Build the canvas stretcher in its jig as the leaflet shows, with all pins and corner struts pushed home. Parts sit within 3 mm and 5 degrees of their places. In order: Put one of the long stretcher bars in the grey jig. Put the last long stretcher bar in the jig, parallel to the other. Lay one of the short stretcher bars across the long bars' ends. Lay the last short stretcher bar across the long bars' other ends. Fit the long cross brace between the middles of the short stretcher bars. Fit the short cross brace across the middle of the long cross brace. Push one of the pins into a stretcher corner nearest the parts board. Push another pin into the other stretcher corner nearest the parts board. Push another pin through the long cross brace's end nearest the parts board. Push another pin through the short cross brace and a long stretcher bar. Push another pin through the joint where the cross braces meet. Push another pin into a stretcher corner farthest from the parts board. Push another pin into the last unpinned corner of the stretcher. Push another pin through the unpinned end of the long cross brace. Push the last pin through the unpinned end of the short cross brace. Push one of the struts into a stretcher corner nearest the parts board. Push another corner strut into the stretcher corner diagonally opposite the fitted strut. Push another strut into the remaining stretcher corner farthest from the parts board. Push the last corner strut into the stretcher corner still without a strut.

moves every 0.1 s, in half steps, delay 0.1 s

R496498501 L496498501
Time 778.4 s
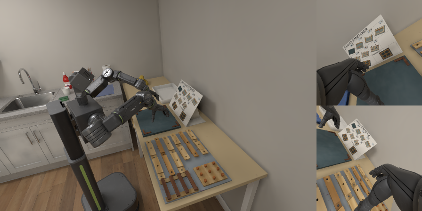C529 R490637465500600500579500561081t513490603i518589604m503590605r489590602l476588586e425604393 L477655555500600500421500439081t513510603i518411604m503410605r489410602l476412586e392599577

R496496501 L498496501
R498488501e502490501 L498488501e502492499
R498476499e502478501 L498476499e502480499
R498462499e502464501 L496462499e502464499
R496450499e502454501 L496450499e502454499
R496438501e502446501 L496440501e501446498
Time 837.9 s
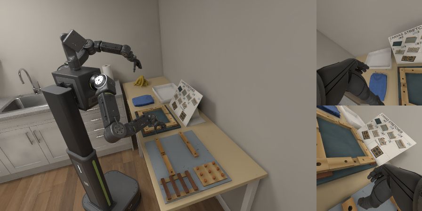C529 R486692506499600502569499573052t513507604i517571605m503571606r490572602l477573592e431630427 L447599604500600500450500413081t513510603i518411604m503410605r489410602l476412586e359544592

R520506347496544499500
R520514347496544499500e420484480
R520520349498542499500e415508500
R519526353498542499500e419520511
R515530367498538499500e435522516
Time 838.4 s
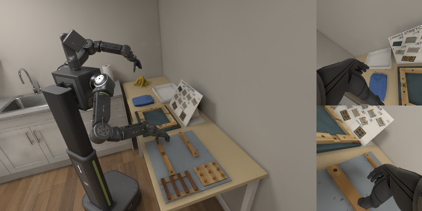C529 R491694474500600501588500547052t513507604i517571605m503571606r490572602l477573592e416625421 L447599604500600500450500413081t513510603i518411604m503410605r489410602l476412586e360544592

R511530384498532499500e452526521
R507528414498524499500
R504524443498516499500
R501516469
hold
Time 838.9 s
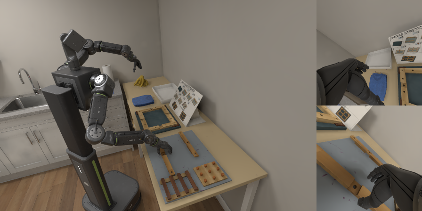C529 R493700455500600500595500530052t513507604i517571605m503571606r490572602l477573592e406629423 L447599604500600500450500413081t513510603i518411604m503410605r489410602l476412586e360544592

hold
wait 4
R500500500
hold
hold
hold
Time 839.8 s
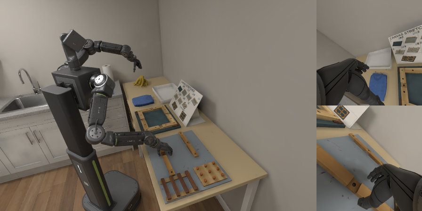C529 R494701454500600500596500529052t513507604i517571605m503571606r490572602l477573592e406630424 L447599604500600500450500413081t513510603i518411604m503410605r489410602l476412586e360544592

hold
R496516501501500498500t500506500i500495500m500494500r500495500l500494500
R495532503t500511500i500489500m500488500r500489500l500489500
R495542503t500512500i500488500m500487500r500488500l500489500
R498536501t500511500i500488500m500488500r500488500l500489500
R498524501t500509500i500494500m500494500r500494500l500495500
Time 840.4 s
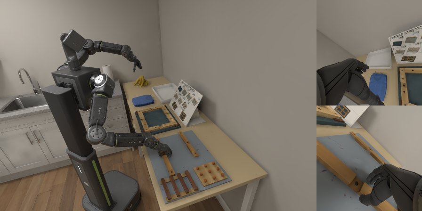C529 R494705455500600500596500529032t513516605i517562605m503561606r490562603l477563592e406631425 L447599604500600500450500413081t513510603i518411604m503410605r489410602l476412586e360544592

Rt500499500i500499500m500498499r500494500l500495500
R496506499t501509498i500496499m500497498r500498499l500496500
Rt502518494i500491497m501494497r500497499
Rt502525491i500488496m501493497r500496499
Rt502523493r500497499
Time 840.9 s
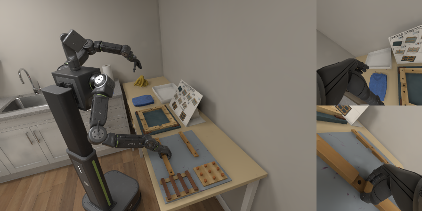C529 R494708455500600500596500529026t513518605i517557606m503557605r489557603l477555592e407633426 L447599604500600500450500413081t513510603i518411604m503410605r489410602l476412586e360544592

Rt502524493i499488497m500492498l500497500
Rt502524492r501496499
Rr501497499l500498500
hold
hold
R499492498
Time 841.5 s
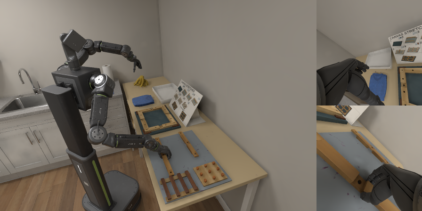C529 R494708455501600500596499529025t513519604i517557605m503557606r490557602l477553592e407633426 L447599604500600500450500413081t513510603i518411604m503410605r489410602l476412586e360544592

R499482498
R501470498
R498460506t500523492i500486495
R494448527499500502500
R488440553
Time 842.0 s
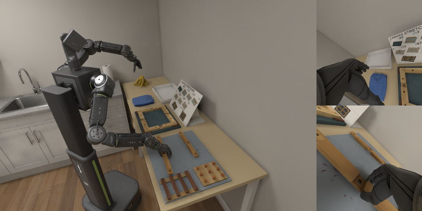C529 R494704455500600500596500529024t514520604i517557605m503557606r490556602l477552592e406631425 L447599604500600500450500413081t513510603i518411604m503410605r489410602l476412586e360544592

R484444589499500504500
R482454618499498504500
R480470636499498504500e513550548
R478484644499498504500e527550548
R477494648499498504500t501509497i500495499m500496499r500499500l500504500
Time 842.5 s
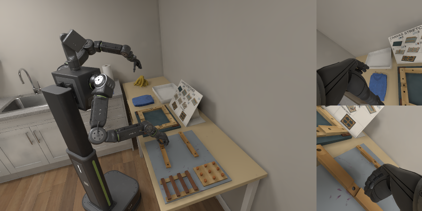C529 R491695475498600499595502530000t514538599i517546602m504550604r490554601l477552592e405637431 L447599604500600500450500413081t513510603i518411604m503410605r489410602l476412586e360544592

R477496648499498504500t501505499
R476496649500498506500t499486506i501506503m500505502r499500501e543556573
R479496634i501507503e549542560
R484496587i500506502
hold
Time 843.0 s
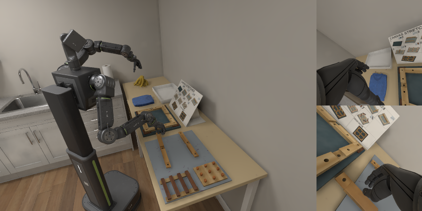C529 R487694504495600498595506531012t513528604i518552605m504553605r489554602l477556592e412648444 L447599604500600500450500413081t513510603i518411604m503410605r489410602l476412586e360544592

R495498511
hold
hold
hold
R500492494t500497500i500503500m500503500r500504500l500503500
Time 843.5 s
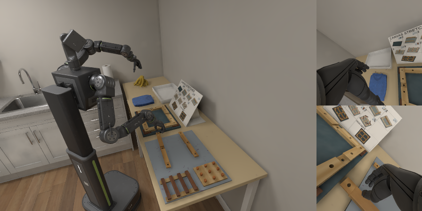C529 R486694507494600498595506531016t513525604i517554605m504554605r489554602l477556592e414649446 L447599604500600500450500413081t513510603i518411604m503410605r489410602l476412586e360544592

R503488482500502500500t500491500i500509500m500509500r500509500l500509500
R506488458501504498500t500486500i500514500m500514500r500513500l500512500
R507490433501506498500t500486500i500514500m500514500r500514500l500514500
R512494405501508496500
R513500387502510494500t500495500
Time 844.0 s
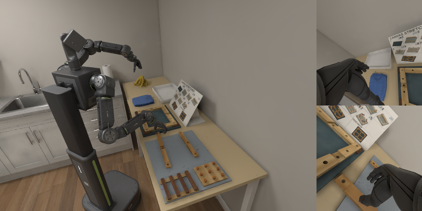C529 R487693500495600499596506529045t512511605i517569605m504569605r489569603l477572592e413647442 L447599604500600500450500413081t513510603i518411604m503410605r489410602l476412586e360544592

R514512375500510494500
R515522373500512492500
R513532385500510494500
R510534405502508494500
R505532433501506496500
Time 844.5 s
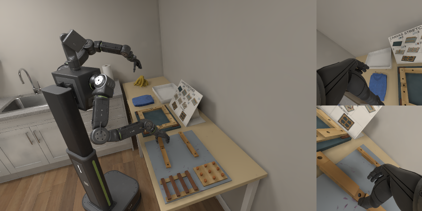C529 R491696477498600500598502522051t512508605i517571605m504571605r489572602l477574592e407639432 L447599604500600500450500413081t513510603i518411604m503410605r489410602l476412586e360544592

R502526457
R500516479
hold
hold
hold
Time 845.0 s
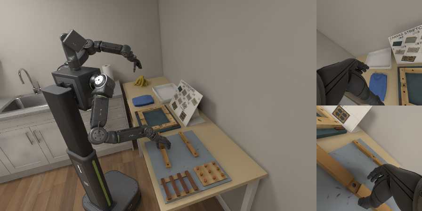C529 R492701470500600500598500520051t512507605i517571605m504571605r489572602l477574592e405636430 L447599604500600500450500413081t513510603i518411604m503410605r489410602l476412586e360544592

hold
R496516501t500506500i500494500m500495500r500494500l500496500
R495534503t500512500i500489500m500489500r500489500l500490500
R495542503t500513500i500488500m500488500r500488500l500490499
R498536501t500511500i500488500m500488500r500488500l500491499
R498522499t500503500i500495500m500495500r500494500l500494500
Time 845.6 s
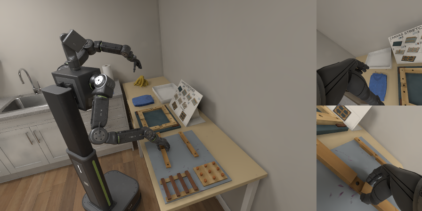C529 R491706470500600500598500520028t512519605i517560605m504560605r489560603l477563592e405638432 L447599604500600500450500413081t513510603i518411604m503410605r489410602l476412586e360544592

R498512499t501503499i500498499m500500499r500499499l500494500
R496506499t501514496i500495498m500499499r501497499
Rt502523493i500490497m500496498
Rt502524492i500489497m500494498r500497499
Ri500487496m500493498l500498500
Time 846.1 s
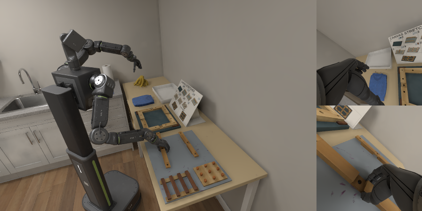C529 R491708470500600500598500520025t513521604i518558605m503558605r489558602l477556592e405639433 L447599604500600500450500413081t513510603i518411604m503410605r489410602l476412586e360544592

hold
Ri499487497
R498500499501502498500
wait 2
R498500499500500500500
R499496498
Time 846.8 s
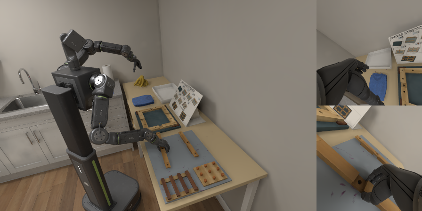C529 R491708470501600500598499520025t512520604i517557605m503558605r489558602l477554592e405640433 L447599604500600500450500413081t513510603i518411604m503410605r489410602l476412586e360544592

R501488498
R501478498
R500466500
R496454513
R492444535499498502500
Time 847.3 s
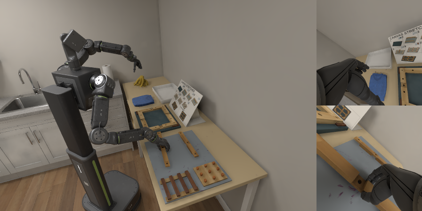C529 R492705470500600500598500520025t513521604i517558606m503558605r489558602l477554592e405639432 L447599604500600500450500413081t513510603i518411604m503410605r489410602l476412586e360544592

R487442565499496504500
R484446597
R480460623499494504500e526542545
R478474637499494504500
R478486644498494506500e549548560
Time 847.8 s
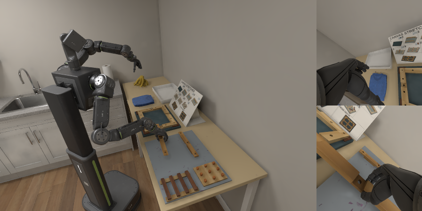C529 R489695486498600499598502522025t513521604i517558606m503558605r489558602l477554592e406642436 L447599604500600500450500413081t513510603i518411604m503410605r489410602l476412586e360544592

R477492646498494506500e558544563
R477496646498494506500e559542574
R476498645498492506500
R476498645500492506500
R476496645500494506500
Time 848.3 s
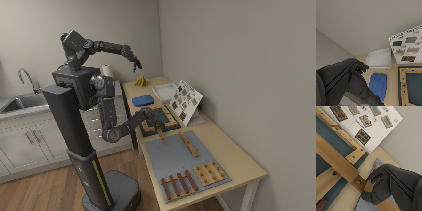C529 R485694516494600497596506526025t513521604i517558606m503558605r489558602l477554592e416651450 L447599604500600500450500413081t513510603i518411604m503410605r489410602l476412586e360544592

R476496645501494504500
R476494645499494504500e542526613
R476496645499494504500t500522493i500486496e521522627
R478496644500494506500e495516644
R478498635500494506500e481508642
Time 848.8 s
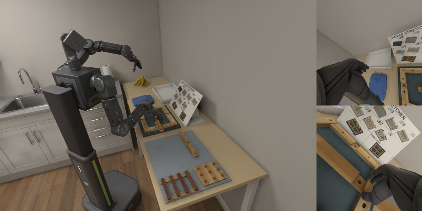C529 R481694542491600496595510529025t513521604i517558606m503558605r489558602l477554592e423658472 L447599604500600500450500413081t513510603i518411604m503410605r489410602l476412586e360544592

R478502623501494504500e497500616
R480508596499494502500
R487510565
R491508537502498501500
hold
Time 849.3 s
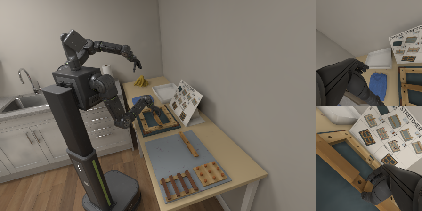C529 R478696566488599494594513533025t513521604i518558606m503558605r489558602l477554592e423659495 L447599604500600500450500413081t513510603i518411604m503410605r489410602l476412586e360544592

L497498497
hold
hold
R498506501500502506500
R498512501499504510500
R498518501498504512500
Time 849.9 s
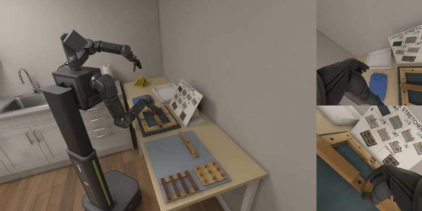C529 R477696568487599495593514533025t513521604i518558606m503558605r489558602l477554592e423658496 L447599604500600500450500413081t513510603i518411604m503410605r489410602l476412586e360544592

R498520501497502510500
R498516501
R498512501
R498506501
R498502501
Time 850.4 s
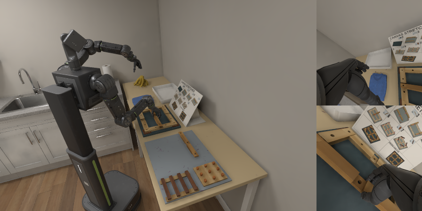C529 R477700568481598494593520531025t513521604i518558606m503558605r489558602l477554592e424658498 L447599604500600500450500413081t513510603i518411604m503410605r489410602l476412586e360544592

R498504501502500501500
R498508501504500501500
R500512500506500502500
R504510499
R508506500
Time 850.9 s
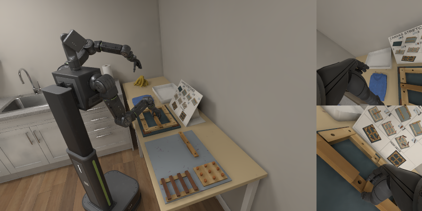C529 R477702569480598496593520532025t513521604i518558606m503558605r489558602l477554592e424658498 L447599604500600500450500413081t513510603i518411604m503410605r489410602l476412586e360544592

R510502501501500496500
R506502502504500487500
R500504500508500473500e495504474
R494508498510500467500e498506458
R492510498512500468500e507504454
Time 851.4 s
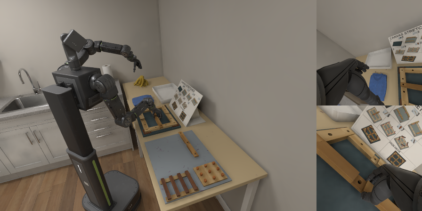C529 R479704569486599498594514532025t513521604i518558606m503558605r489558602l477554592e424658497 L447599604500600500450500413081t513510603i518411604m503410605r489410602l476412586e360544592

R493508496508500479500t500522493m501494498r501498500e508502467
R494504498505500489500
hold
hold
hold
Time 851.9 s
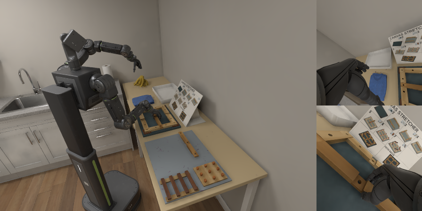C529 R479705569500600503595499532025t513521604i518558606m504558605r490558602l477554592e424659491 L447599604500600500450500413081t513510603i518411604m503410605r489410602l476412586e360544592

R499502498500500500500t499517495i499489497m500495499e511498499
R501502496t500506499i500496499m500498500r500499500e516498496
Rt500499500i500501500m500501500r500501500e515498498
Rt500499500i500501500r500502500l500502500
R501500498t500499500i500502500m500502500r500503500l500503500e513498500
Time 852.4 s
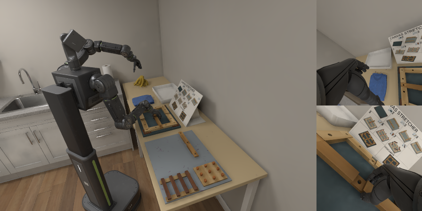C529 R479705569501600503595498532028t513519604i518559606m504559605r490559602l477554591e426659490 L447599604500600500450500413081t513510603i518411604m503410605r489410602l476412586e360544592

R501496498t500498500i500502500m500503500r500503500l500504500e515498498
R499488498t500495500i500505500m500506500r500505500l499508500e515498498
R499480498t500489500i500510500m500511500r500510500l499516500
R499468498500500500500i500510500r500509500l500514500
R502460492t500494500
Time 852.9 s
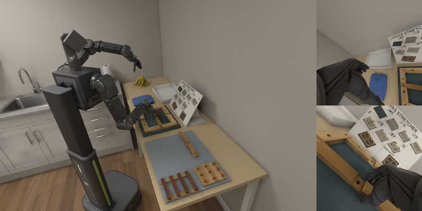C529 R479703569501600503595499532044t513511605i517567606m504568605r490568603l477568592e428658489 L447599604500600500450500413081t513510603i518411604m503410605r489410602l476412586e360544592

R514450473i500502500
R530448448l500501500
R551454419e518496447
R564466398498502501500t500501500
R574478384
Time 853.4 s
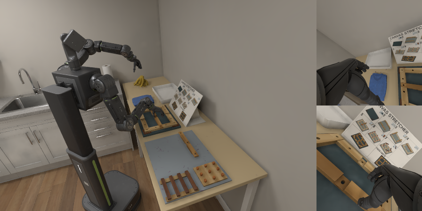C529 R485694560500600503595499532052t513507605i518571606m504571605r490571602l477573592e430658484 L447599604500600500450500413081t513510603i518411604m503410605r489410602l476412586e360544592

R575488381
R578494379
R576496379
R578498377498502499500
R576498377
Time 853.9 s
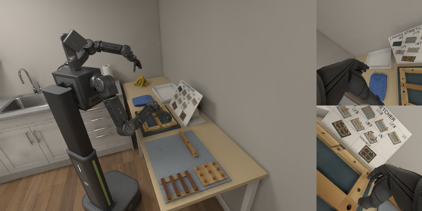C529 R499693538500600502595500531051t513508605i518571606m504571605r490571602l477573592e435655467 L447599604500600500450500413081t513510603i518411604m503410605r489410602l476412586e360544592

R576498377
R576496379e529456429
R578498379499502498500e530454434
R578498379
R578504379
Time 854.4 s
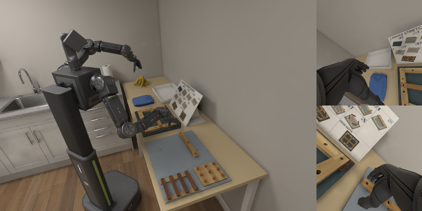C529 R515693514499600501595500531051t513508605i518571606m504571605r490571602l477573592e440647451 L447599604500600500450500413081t513510603i518411604m503410605r489410602l476412586e359544592

R576510379498502499500
R575518381
R572522384
R565524394
R554524410499502498500
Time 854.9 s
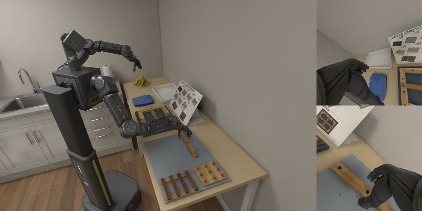C529 R532696488499600501595501530051t513508605i518571606m504571605r490571602l477573592e446638443 L447599604500600500450500413081t513510603i518411604m503410605r489410602l476412586e359544592

R538522434
R523518459
R511512478
hold
hold
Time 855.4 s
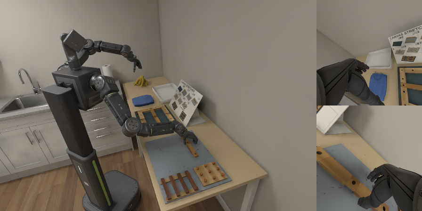C529 R539701477500600500596500529051t513508605i518571606m504571605r490571602l477573592e450634442 L447599604500600500450500413081t513510603i518411604m503410605r489410602l476412586e359544592

hold
hold
R496516501500502500500t500506500i500496500m500494500r500495500l500494500
R493532502t500511500i500490500m500489500r500489500l500488500
R493540502t500512500i500489500m500488500r500488500l500488500
R495536503t500511500i500488500m500488500r500488500l500489500
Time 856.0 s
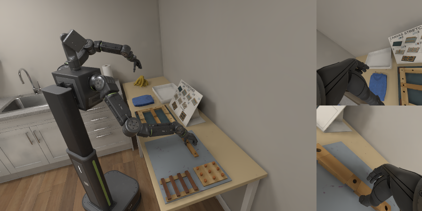C529 R539704477500600500596500529036t513515605i518564606m504563605r490564603l477564592e451635443 L447599604500600500450500413081t513510603i518411604m503410605r489410602l476412586e359544592

R496524501t500508500i500493500m500495500r500494500l500495500
Rt500500499i500498499m500499499r500499499l500495500
Rt501510497i500496498m500498498r500497499
Rt502519494i500491497m500496498
Rt502524492i500488496m500494498
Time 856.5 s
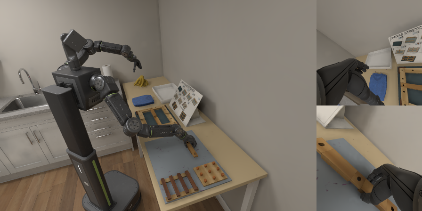C529 R538708477500600500596500529026t513520604i518558605m504558605r489558602l477555592e451637445 L447599604500600500450500413081t513510603i518411604m503410605r489410602l476412586e359544592

Rt502523493r500496499
Ri499487497m500493498
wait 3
R499492498
R501484496
R501470498
R497460503500496500500
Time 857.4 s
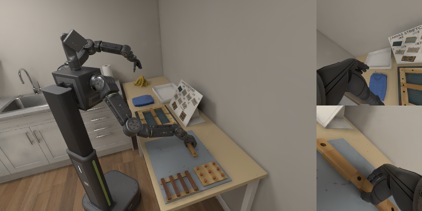C529 R539707476500600500596500528025t513520604i517558605m504557605r489557602l477554592e451636445 L447599604500600500450500413081t513510603i518411604m503410605r489410602l476412586e359544592

R485448521500488500500
R475442543498480499500
R461444568498468499500
R451452588496460499500
R443468600496452501500
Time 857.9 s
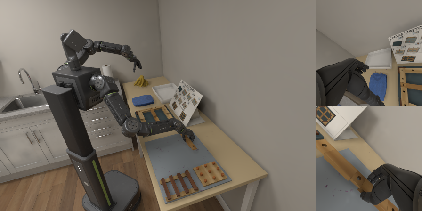C529 R535697484500600499592500540025t514520604i517558606m504557605r489557602l477554592e450634441 L447599604500600500450500413081t513510603i518411604m503410605r489410602l476412586e359544592

R439482605498450501500t500523492m500495498r501497499
R439490607498448501500
R439494607498448501500
R438496609498448501500
R438496609498450501500
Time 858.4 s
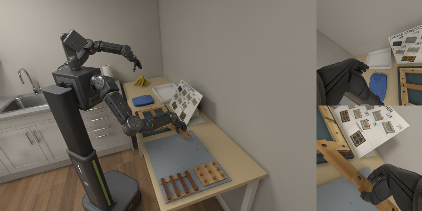C529 R524694504501600496573502568025t514521604i517558606m503558605r490557602l477555592e453632441 L447599604500600500450500413081t513510603i518411604m503410605r489410602l476412586e359544592

R436498608497450503500t499522493m500494499
R439498607497450503500
R439498607497448503500
R439496607497448503500
R439496607495448503500
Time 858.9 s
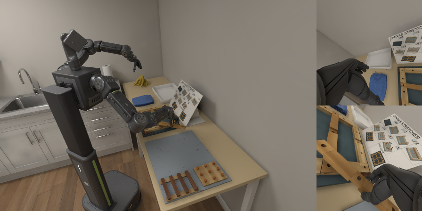C529 R512694526502600493545505589025t513521604i517558606m503558605r490557602l477555592e459631448 L447599604500600500450500413081t513510603i518411604m503410605r489410602l476412586e359544592

R439496607495450503500
R439496607497450503500
R438496609497448503500
R438496609497448503500
R439496607497448503500
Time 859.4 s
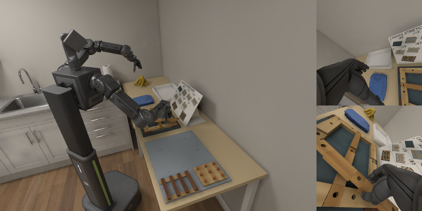C529 R500694548503599490511510599025t513521604i517558606m503558605r490557602l477555592e465634462 L447599604500600500450500413081t513510603i518411604m503410605r489410602l476412586e359544592

R439496607496450505500
R442498604496452505500
R447500595496456505500
R453506582497462503500
R463508560498472501500
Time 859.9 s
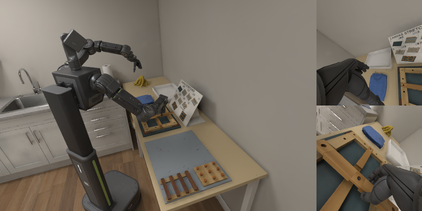C529 R490695567503599488480512597025t513521604i517558606m503558605r490557602l477555592e467638482 L447599604500600500450500413081t513510603i518411604m503410605r489410602l476412586e359544592

R473508540498480501500
R485504521
hold
R495498503
hold
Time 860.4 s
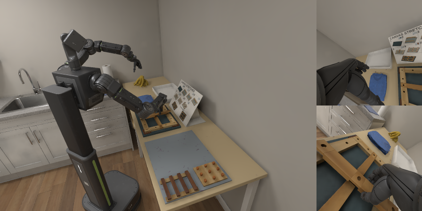C529 R486696575504599487467514593025t513521604i517558606m503558605r490557602l477555592e466638493 L447599604500600500450500413081t513510603i518411604m503410605r489410602l476412586e359544592

hold
R494508500494500498500
R493516502489500497500
R493522502489500497500
R496518501492500498500
R496514499
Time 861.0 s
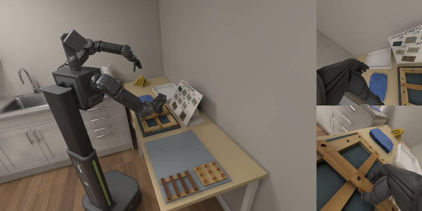C529 R485699576505598482467519592025t513521604i517558606m503558605r490557602l477555592e465638495 L447599604500600500450500413081t513510603i518411604m503410605r489410602l476412586e359544592

R494508498
R494504498
R494502498
R494500498
R494500498
